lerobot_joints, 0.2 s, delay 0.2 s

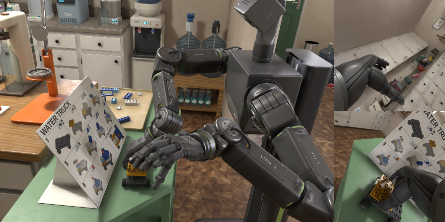R joints 96 -14 -109 85 61 -80 106, 462 174 70, 1 -4 -100, 100 -1 1, 42, tips 12 1 104, 13 75 105, 5 37 61, -8 34 54, -18 33 49. L joints -34 62 55 139 1 -68 63, 420 519 337, 66 56 -50, -38 -32 -87, 81, tips 13 10 103, 18 -89 104, 3 -90 105, -11 -90 102, -24 -88 86. Torso joints 718. Base. Camera 411 932 690, -5 -88 -47, -100 3 4
{"right_j1.pos": 96.2, "right_j2.pos": -13.7, "right_j3.pos": -108.7, "right_j4.pos": 84.6, "right_j5.pos": 60.5, "right_j6.pos": -80.3, "right_j7.pos": 105.8, "right_grip.pos": 52, "right_thumb_x.pos": 12.4, "right_thumb_y.pos": 0.9, "right_thumb_z.pos": 104.4, "right_index_x.pos": 12.6, "right_index_y.pos": 74.6, "right_index_z.pos": 105.4, "right_middle_x.pos": 5.2, "right_middle_y.pos": 36.7, "right_middle_z.pos": 60.8, "right_ring_x.pos": -8.3, "right_ring_y.pos": 33.7, "right_ring_z.pos": 54.5, "right_little_x.pos": -17.9, "right_little_y.pos": 33.2, "right_little_z.pos": 48.9, "left_j1.pos": -34.5, "left_j2.pos": 62.4, "left_j3.pos": 55.0, "left_j4.pos": 139.0, "left_j5.pos": 0.8, "left_j6.pos": -67.8, "left_j7.pos": 62.9, "left_grip.pos": 100, "left_thumb_x.pos": 12.7, "left_thumb_y.pos": 10.3, "left_thumb_z.pos": 103.3, "left_index_x.pos": 17.7, "left_index_y.pos": -89.0, "left_index_z.pos": 104.3, "left_middle_x.pos": 3.3, "left_middle_y.pos": -89.5, "left_middle_z.pos": 105.2, "left_ring_x.pos": -10.5, "left_ring_y.pos": -90.1, "left_ring_z.pos": 102.1, "left_little_x.pos": -23.7, "left_little_y.pos": -87.9, "left_little_z.pos": 85.7, "t1.pos": 717.6, "forward.pos": 0.0, "left.pos": 0.0, "turn_left.pos": 0.0}

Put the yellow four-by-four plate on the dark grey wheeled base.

{"right_j1.pos": 93.0, "right_j2.pos": -14.1, "right_j3.pos": -108.8, "right_j4.pos": 82.9, "right_j5.pos": 58.0, "right_j6.pos": -80.8, "right_j7.pos": 104.8, "right_grip.pos": 48, "right_thumb_x.pos": 12.5, "right_thumb_y.pos": 2.9, "right_thumb_z.pos": 105.1, "right_index_x.pos": 12.8, "right_index_y.pos": 71.8, "right_index_z.pos": 105.5, "right_middle_x.pos": 5.2, "right_middle_y.pos": 36.7, "right_middle_z.pos": 60.7, "right_ring_x.pos": -8.3, "right_ring_y.pos": 33.8, "right_ring_z.pos": 54.9, "right_little_x.pos": -17.3, "right_little_y.pos": 33.2, "right_little_z.pos": 49.0, "left_j1.pos": -34.4, "left_j2.pos": 62.5, "left_j3.pos": 55.1, "left_j4.pos": 139.0, "left_j5.pos": 1.0, "left_j6.pos": -67.9, "left_j7.pos": 62.8, "left_grip.pos": 100, "left_thumb_x.pos": 12.6, "left_thumb_y.pos": 10.3, "left_thumb_z.pos": 103.3, "left_index_x.pos": 17.8, "left_index_y.pos": -89.0, "left_index_z.pos": 104.3, "left_middle_x.pos": 3.3, "left_middle_y.pos": -89.5, "left_middle_z.pos": 105.3, "left_ring_x.pos": -10.6, "left_ring_y.pos": -90.1, "left_ring_z.pos": 102.1, "left_little_x.pos": -23.7, "left_little_y.pos": -87.8, "left_little_z.pos": 85.8, "t1.pos": 716.9, "forward.pos": 0.0, "left.pos": 0.1, "turn_left.pos": 0.0}
